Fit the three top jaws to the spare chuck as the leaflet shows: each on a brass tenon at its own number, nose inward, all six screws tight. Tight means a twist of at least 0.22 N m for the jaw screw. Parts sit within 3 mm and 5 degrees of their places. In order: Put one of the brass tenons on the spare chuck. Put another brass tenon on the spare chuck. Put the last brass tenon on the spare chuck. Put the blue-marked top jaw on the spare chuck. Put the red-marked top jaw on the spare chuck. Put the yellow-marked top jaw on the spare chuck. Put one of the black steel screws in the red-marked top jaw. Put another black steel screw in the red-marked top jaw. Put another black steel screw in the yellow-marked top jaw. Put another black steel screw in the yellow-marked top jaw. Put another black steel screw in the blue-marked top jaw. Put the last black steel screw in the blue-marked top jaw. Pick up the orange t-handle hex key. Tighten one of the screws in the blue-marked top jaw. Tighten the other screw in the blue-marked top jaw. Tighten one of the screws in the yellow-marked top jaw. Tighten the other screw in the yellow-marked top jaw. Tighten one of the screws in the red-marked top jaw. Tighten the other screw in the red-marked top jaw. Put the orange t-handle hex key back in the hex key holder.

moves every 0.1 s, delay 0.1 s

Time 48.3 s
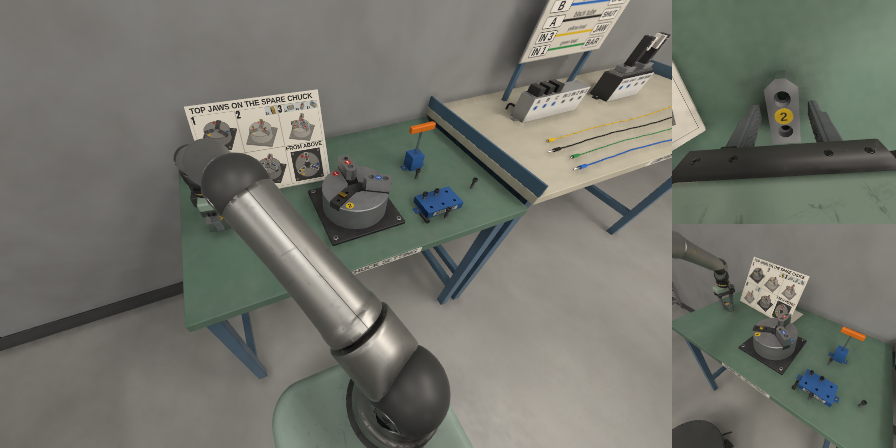C551 R413668392500600500526500403057e467573328

R500500500500500500460
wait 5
R500496500
R502492500
R512482501500498500500
R525474502500496500500
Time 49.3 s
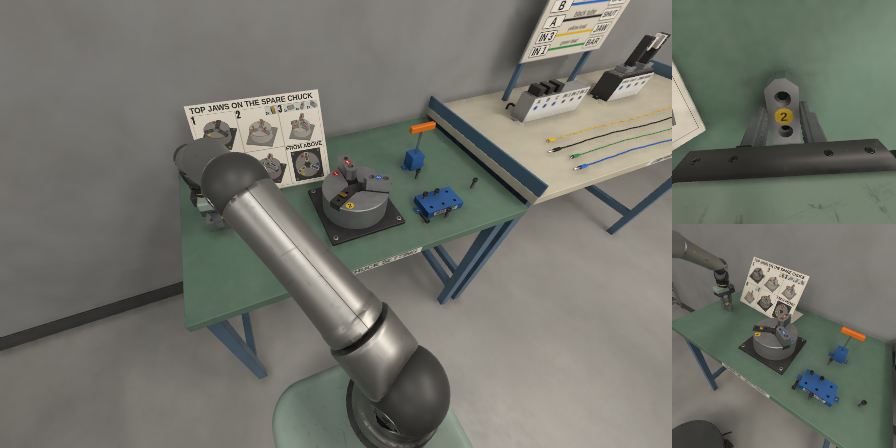C551 R415667392500600500526500403035e469571328

R540468504500493500500
R552467504500491500500e536461497
R559469504500489500500
R561472504500488500500
R561475505500488500500
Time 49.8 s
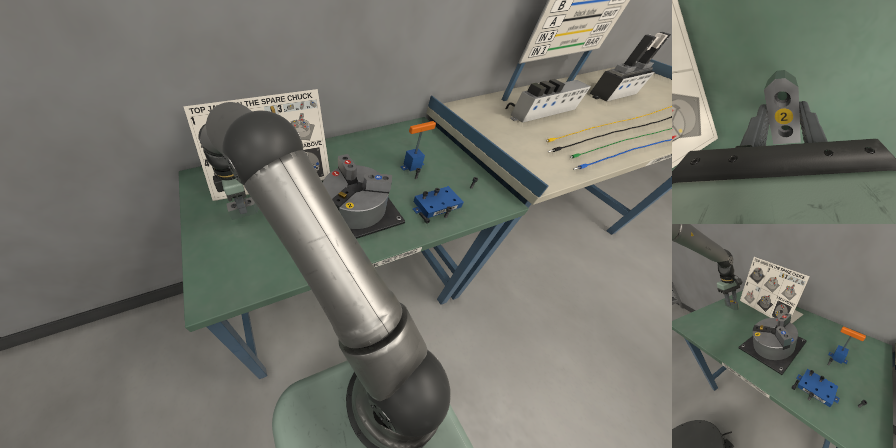C551 R437653394500600500539500408035e482554326

R562476505500487500500
R563478505500487500500
R562479504500487499500
R563481505500487499500
R563482505500487500500
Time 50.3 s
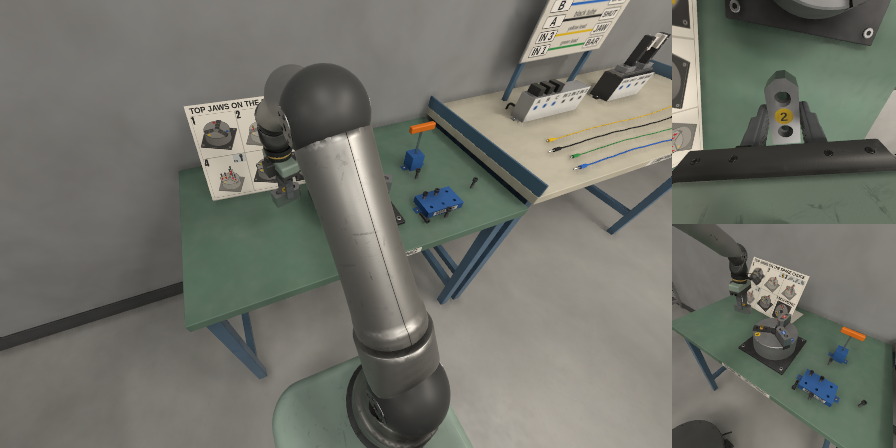C551 R471641396500600500561500421035e502541322

R564485505500488500500
R561489504500489500500
R549497503499491500500
R534502503500494500500
R517505502
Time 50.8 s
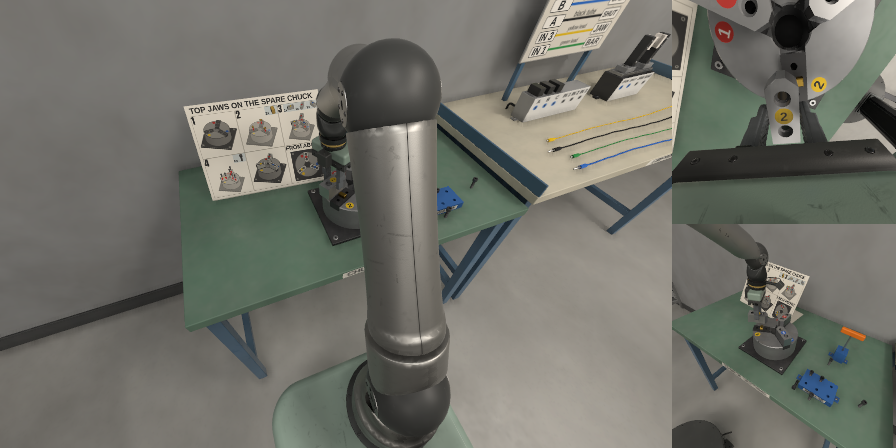C551 R504635399499600500577501436035e517535319

R506505500
hold
R500499500
hold
hold
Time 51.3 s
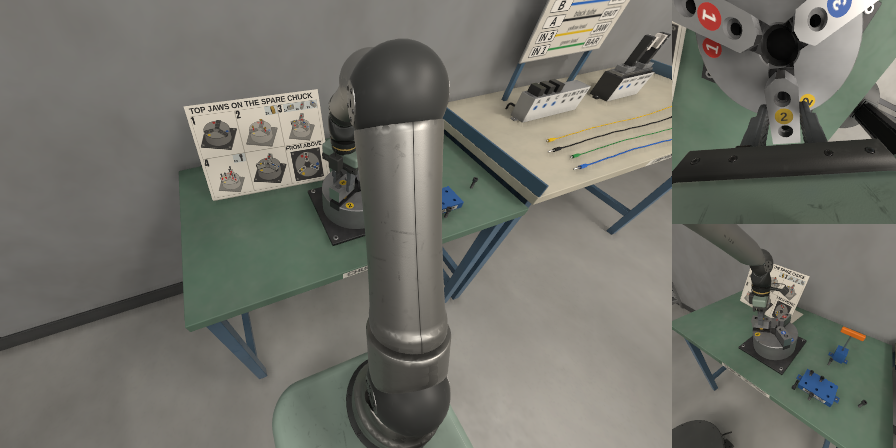C551 R509638399500600500578501437035e519536320

R500499500
R500500500499500499500
R500501500
R499503500500500500500
R500504499
R500504500
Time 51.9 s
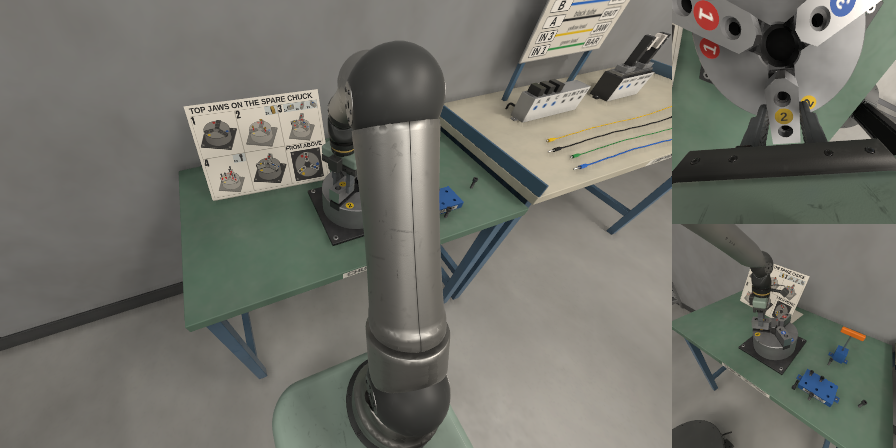C551 R508640399500600500578500437035e518537321

R500504500
R500503500
hold
hold
R500500500500500500515
hold
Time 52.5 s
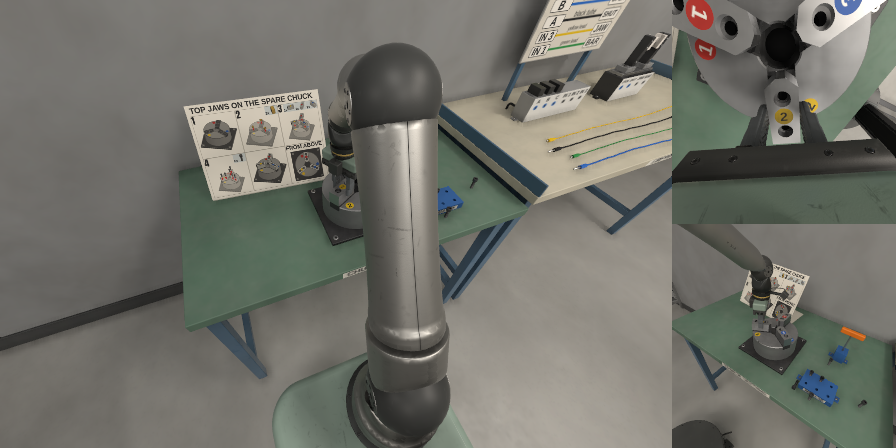C551 R508642399500600500578500437035e518537322

hold
R500501499
hold
hold
R500500500
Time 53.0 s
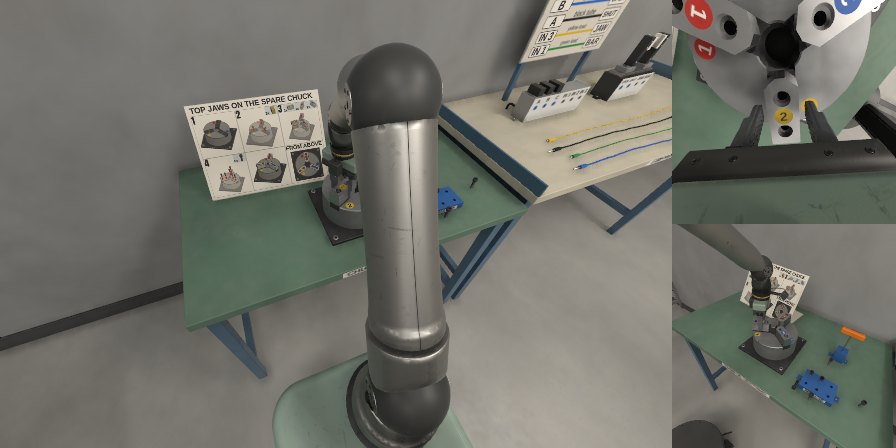C551 R508643399500600500578500437050e518537322

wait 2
R500497500
R500493500
R501488501
R504483503
R519482513501500499500
R535484524503501498496
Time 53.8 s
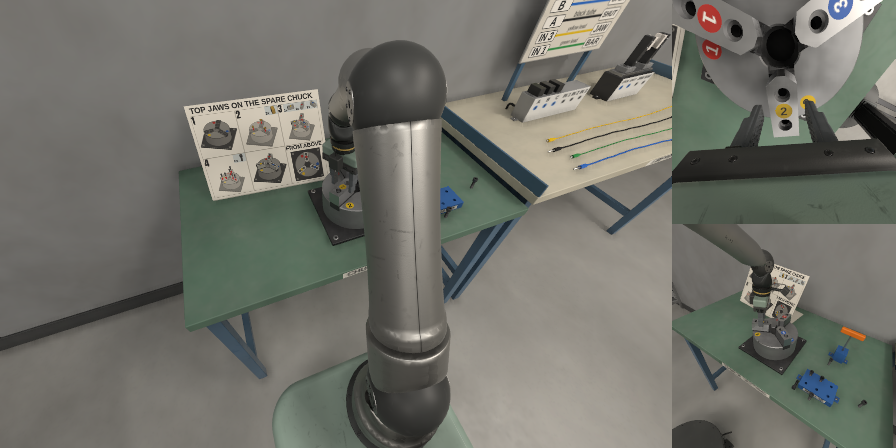C551 R510636400500600500578500437050e520536321

R547490533504502497500
R552497537504503496491
R554502539505503496500
R554505539505503496494
R554507539505503496500
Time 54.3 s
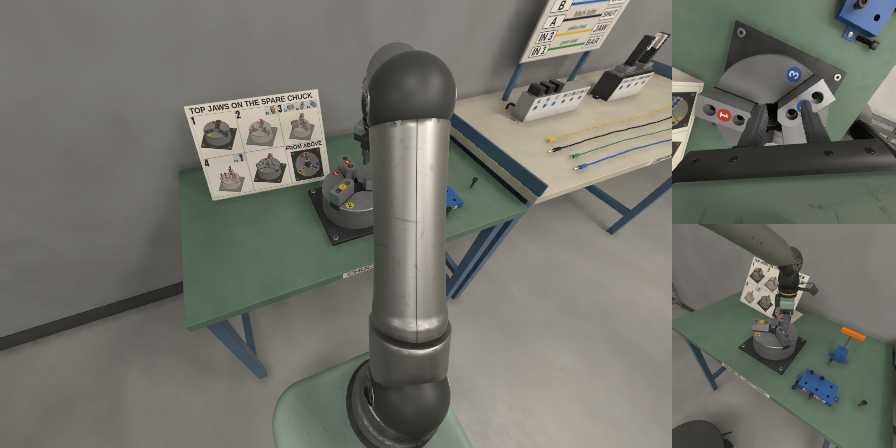C551 R534633417506600506575500434040e525542329

R554511539505503495500
R553515538506503495500
R551518537505502496500
R549524535505502496500
R544529531504502497500
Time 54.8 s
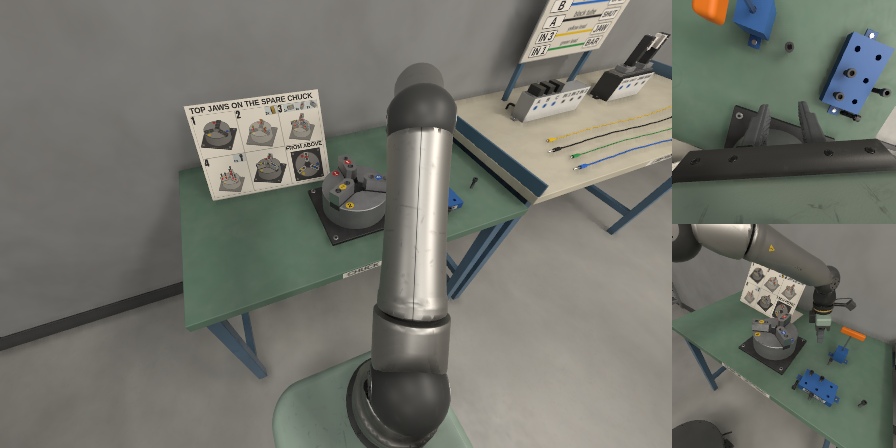C551 R564640438514598514572500431034e535558345

R530528522503501498500
R516524513
R506516506
R502510502501500499500
hold
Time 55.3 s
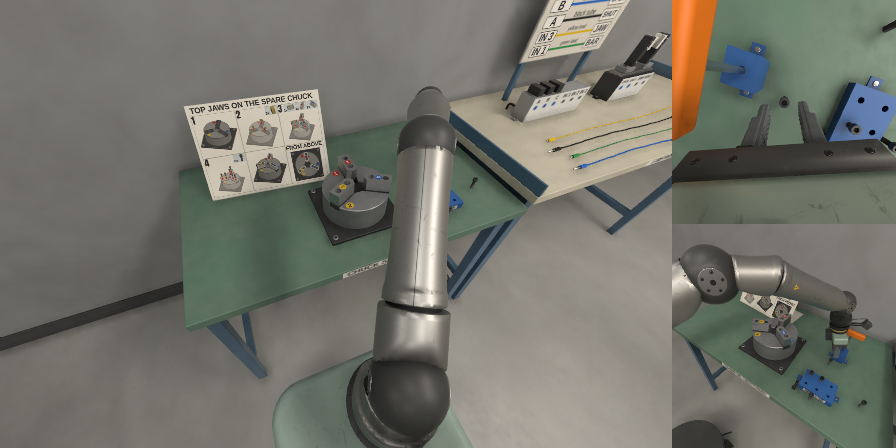C551 R578653449518597518571500429034e543573354

hold
R500501500
hold
hold
hold
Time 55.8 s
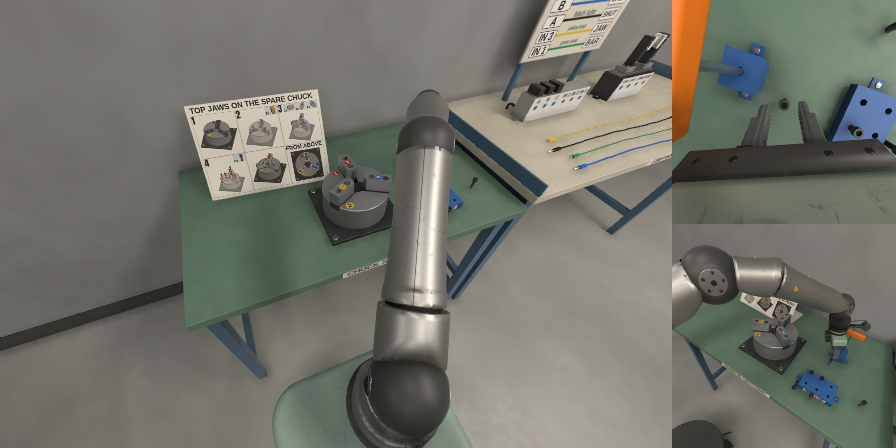C551 R578654449519597518571500429034e542573354

R500506500
R500513501
R500519501
R500520500
R500516500
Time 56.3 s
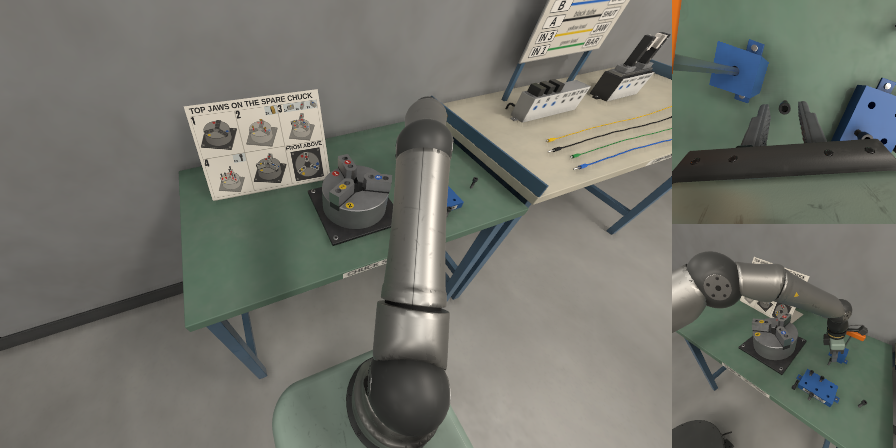C551 R578660449518597518571500429034e542576356

R500509500
hold
R500501500
R500500500500500500466
hold
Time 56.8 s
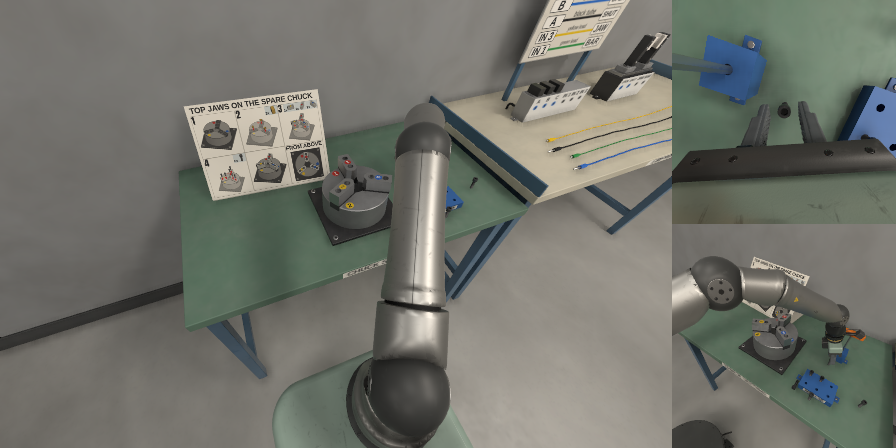C551 R578664449518597518571500429015e542577356

hold
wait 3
R500497500
R499493500
R494486498
R486478496
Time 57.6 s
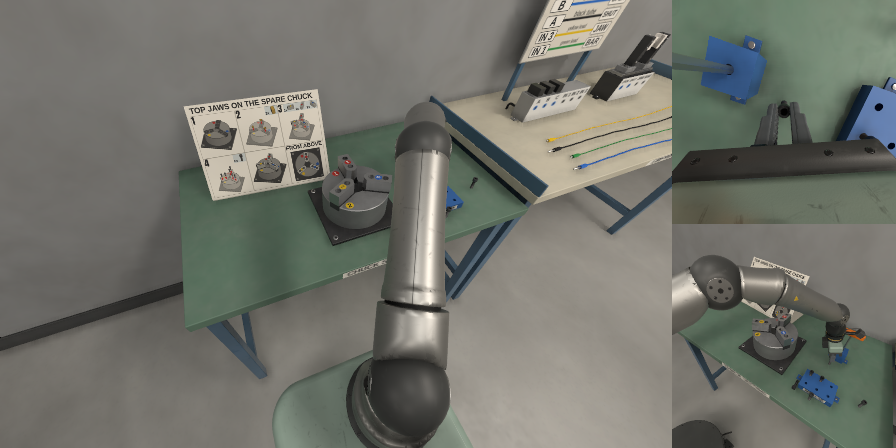C551 R578662449518597518571500429014e542577356

R471469493500499500500
R458463490500498500500e480467484
R450462488500497500500
R448464487499497500500
R445467487499497500500
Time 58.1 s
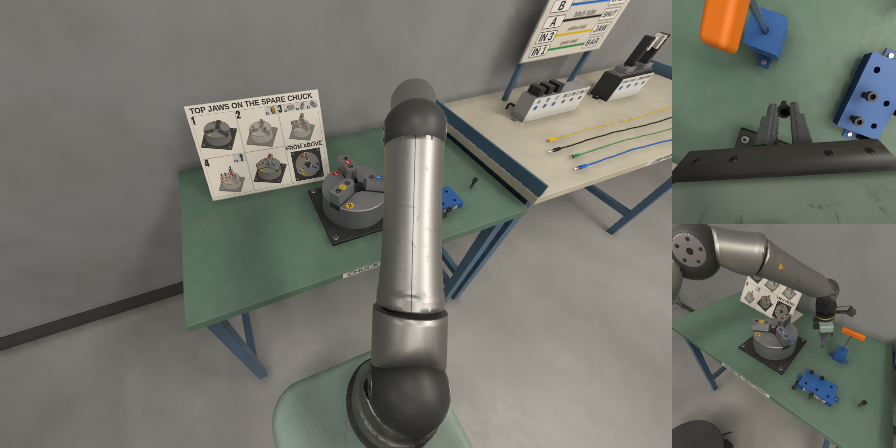C551 R560646445518596520573500431014e533562348

R444469487500497500500
R443471486500497500500
R443473486499497500500
R444478486499497500500
R448484487
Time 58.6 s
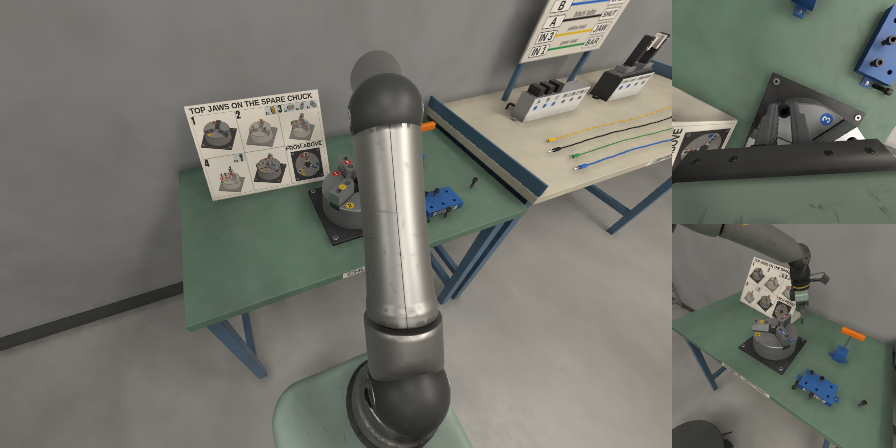C551 R529629437517596520576500436014e519550338

R461495490500498500500
R477505495
R490508498
R496507499500500501500
hold
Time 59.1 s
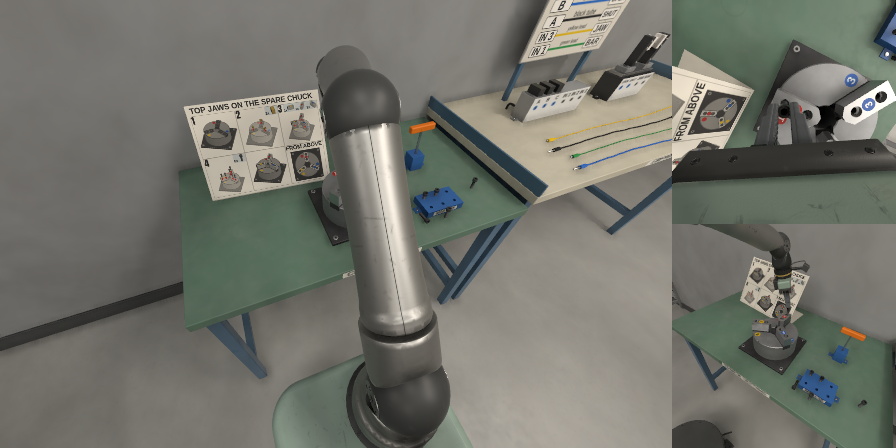C551 R511627432517596520578500438014e511547334

hold
hold
R500502501
R500503501499500499500
R500505500
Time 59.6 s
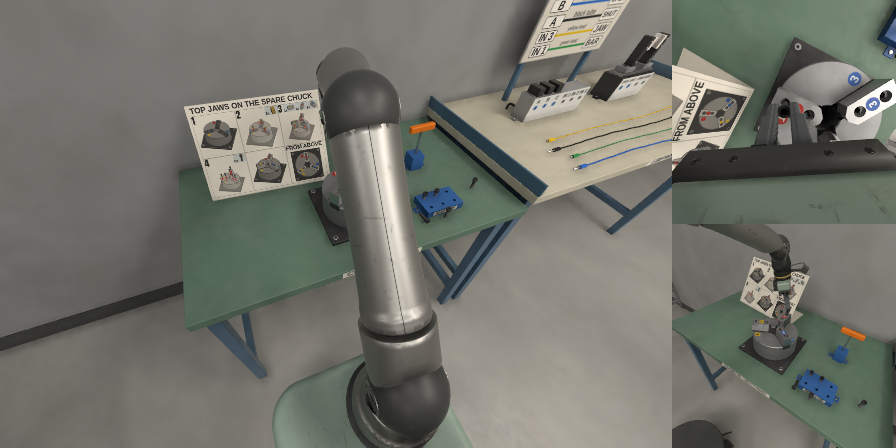C551 R511628433516597520578500438014e511548334

R500507500500500500500
R501511500
R500514500
R500515500
R500514500
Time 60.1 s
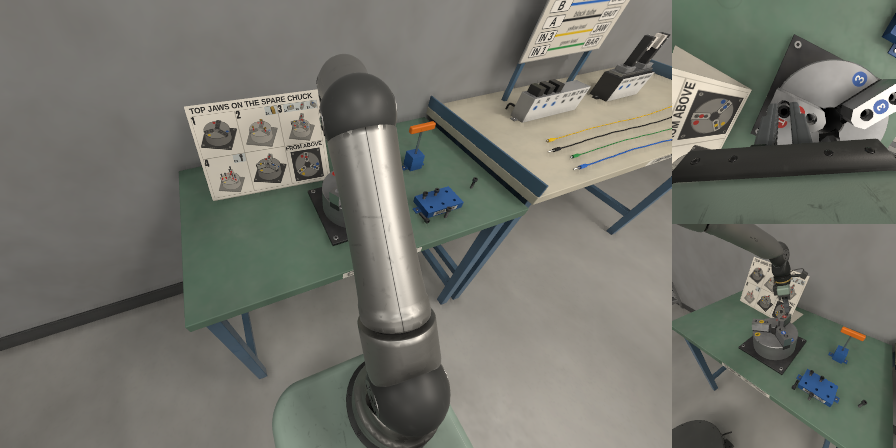C551 R511634432517597520578499438014e511549335

R500509500
R500505500
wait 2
R500500500
hold
R500500500500500500517
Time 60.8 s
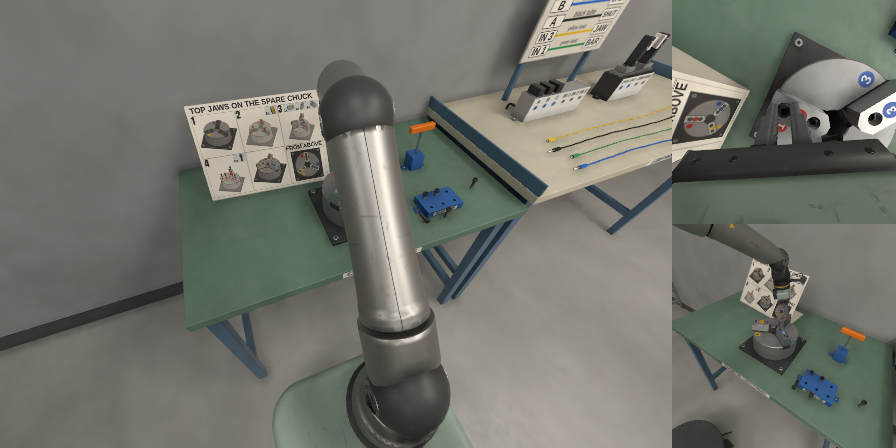C551 R511638433516597520578499438014e510550336

hold
hold
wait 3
R500496500
R502492500
R512488500
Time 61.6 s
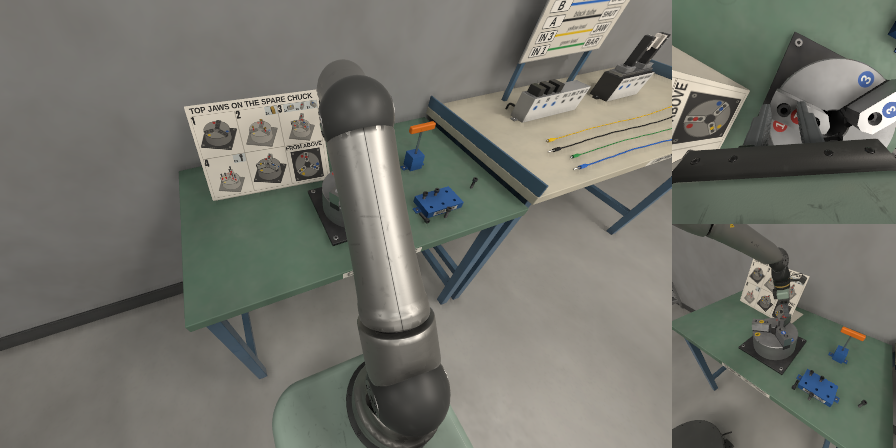C551 R511637433516597520578499438031e510550336

R525486501500499500500
R543490501500498500500
R557497502500498500500
R564502502500498500500
R565504502500498500503
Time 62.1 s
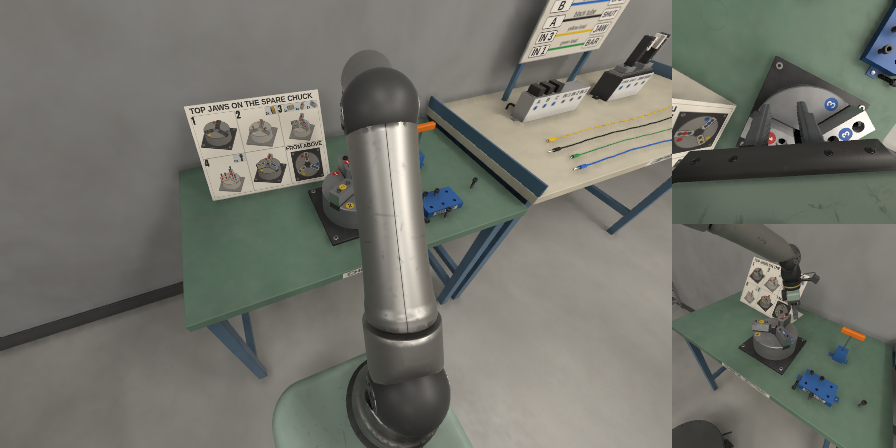C551 R529632433516597520580499439031e519547335

R565506502500498500500
R565508503500497500500
R564509502500497500500
R564510502500497500500
R564512502501498500500
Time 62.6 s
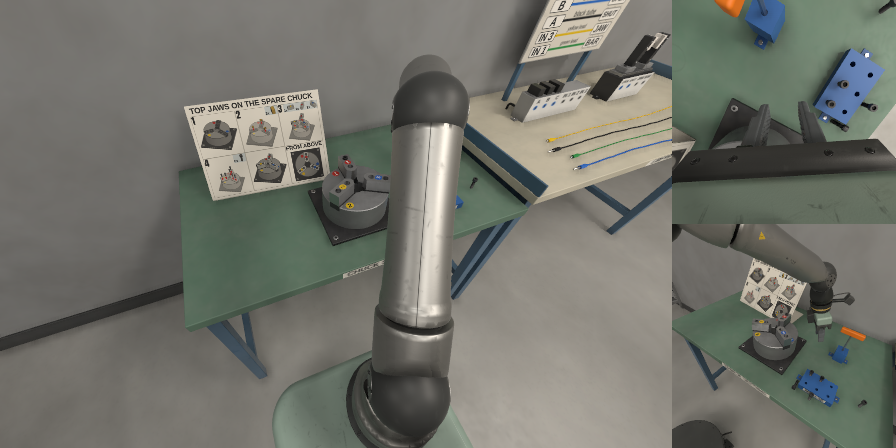C551 R565636434515597521583499443034e536550339

R563513502501498500500
R563514502500497500500
R563515502500497500500
R563517502
R560519502501498500500
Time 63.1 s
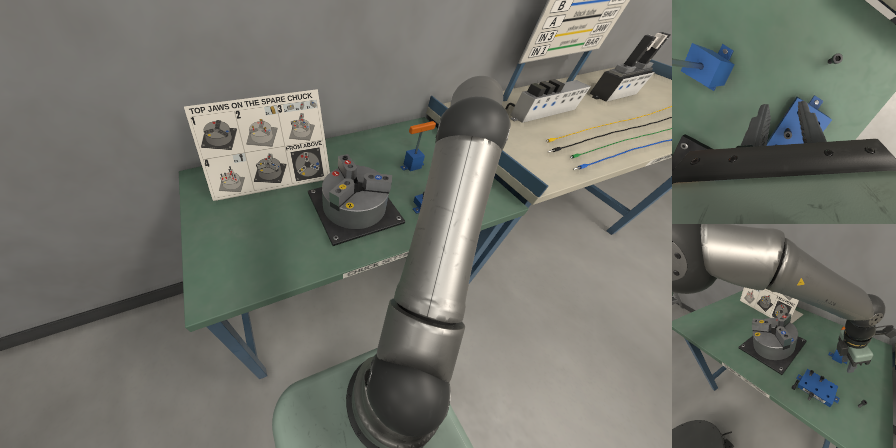C551 R604644436513597522585500448034e560565345

R550520502
R538519501500499500500
R522514501
R510510500
R502504500
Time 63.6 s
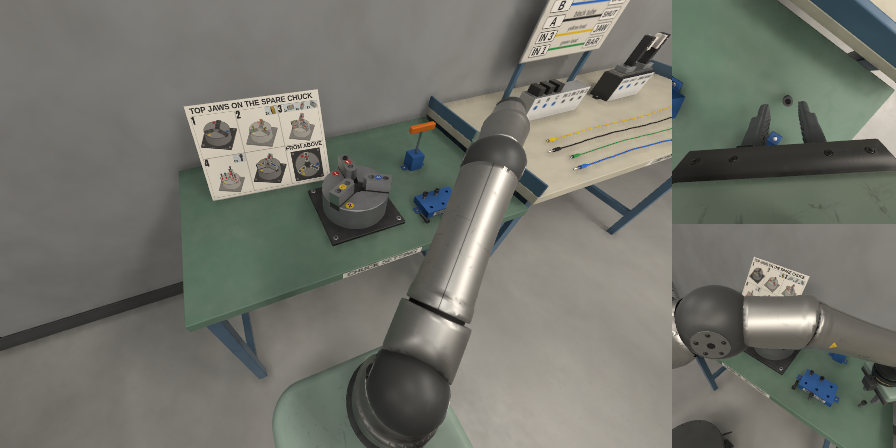C551 R624653436512597522586500450034e571579347

hold
hold
hold
R500507501
R501514501500500499500
